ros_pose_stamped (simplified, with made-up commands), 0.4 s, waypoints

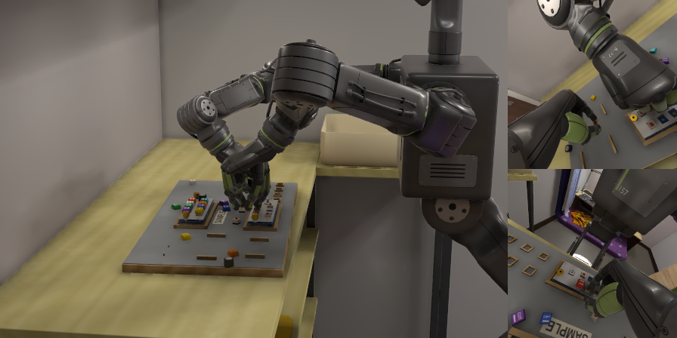R 400 0 58, -1 -13 -99, -100 2 0, 7, tips 15 30 124, 16 59 124, 7 44 71, -10 42 63, -21 38 57. L 401 132 93, 0 0 -100, -100 -2 0, 0, tips 15 -36 125, 16 -59 126, 7 -45 64, -10 -42 57, -22 -41 52. Base. Camera 174 1693 581, 13 -96 -26, -99 -13 0
right_pose: {position: {x: 0.4003, y: -0.0003, z: 0.0578}, orientation: {x: 0.698, y: -0.713, z: 0.044, w: 0.047}}
right_gripper: {position: 0.0068}
right_thumb: {thumb_x: 0.0149, thumb_y: 0.0300, thumb_z: 0.1240}
right_index: {index_x: 0.0159, index_y: 0.0595, index_z: 0.1236}
right_middle: {middle_x: 0.0066, middle_y: 0.0441, middle_z: 0.0713}
right_ring: {ring_x: -0.0096, ring_y: 0.0416, ring_z: 0.0632}
right_little: {little_x: -0.0210, little_y: 0.0379, little_z: 0.0573}
left_pose: {position: {x: 0.4008, y: 0.1320, z: 0.0926}, orientation: {x: -0.715, y: 0.699, z: -0.002, w: 0.001}}
left_gripper: {position: 0.0004}
left_thumb: {thumb_x: 0.0154, thumb_y: -0.0364, thumb_z: 0.1247}
left_index: {index_x: 0.0157, index_y: -0.0587, index_z: 0.1256}
left_middle: {middle_x: 0.0067, middle_y: -0.0449, middle_z: 0.0644}
left_ring: {ring_x: -0.0103, ring_y: -0.0415, ring_z: 0.0575}
left_little: {little_x: -0.0217, little_y: -0.0414, little_z: 0.0524}
base: {forward: 0.0000, left: 0.0000, turn_left: 0.000}

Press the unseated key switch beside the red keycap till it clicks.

right_pose: {position: {x: 0.4063, y: -0.0017, z: 0.0653}, orientation: {x: 0.696, y: -0.715, z: 0.048, w: 0.044}}
right_gripper: {position: 0.0105}
right_thumb: {thumb_x: 0.0151, thumb_y: 0.0308, thumb_z: 0.1239}
right_index: {index_x: 0.0148, index_y: 0.0671, index_z: 0.1265}
right_middle: {middle_x: 0.0066, middle_y: 0.0442, middle_z: 0.0732}
right_ring: {ring_x: -0.0096, ring_y: 0.0406, ring_z: 0.0647}
right_little: {little_x: -0.0211, little_y: 0.0385, little_z: 0.0584}
left_pose: {position: {x: 0.4038, y: 0.1324, z: 0.0910}, orientation: {x: -0.715, y: 0.699, z: -0.001, w: 0.000}}
left_gripper: {position: 0.0000}
left_thumb: {thumb_x: 0.0166, thumb_y: -0.0453, thumb_z: 0.1220}
left_index: {index_x: 0.0168, index_y: -0.0501, index_z: 0.1228}
left_middle: {middle_x: 0.0067, middle_y: -0.0450, middle_z: 0.0644}
left_ring: {ring_x: -0.0105, ring_y: -0.0417, ring_z: 0.0572}
left_little: {little_x: -0.0211, little_y: -0.0406, little_z: 0.0522}
base: {forward: 0.0000, left: -0.0001, turn_left: 0.000}
